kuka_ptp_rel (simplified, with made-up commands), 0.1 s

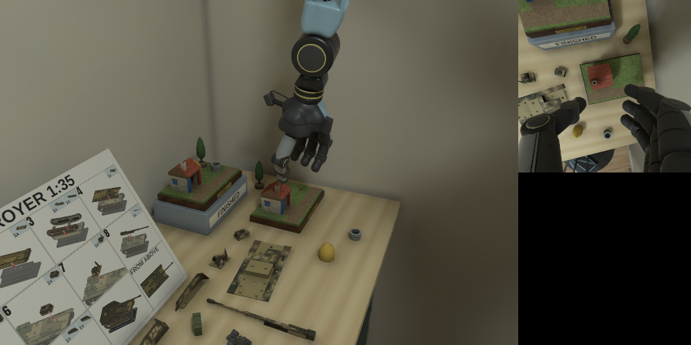R joints -43 62 -3 105 -22 3 111, 577 419 151, 19 8 -98, 67 -74 7, 63, tips 0 -44 176, 30 42 178, 0 42 178, -30 42 178. Torso joints 820. Camera -302 631 610, 88 -13 -47, -15 -99 -1

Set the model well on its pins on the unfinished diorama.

PTP_REL {A1 -1.98, A2 -0.28, A3 -2.07, A4 2.34, A5 2.45, A6 -3.16, A7 1.98}
GRIP(63.8)
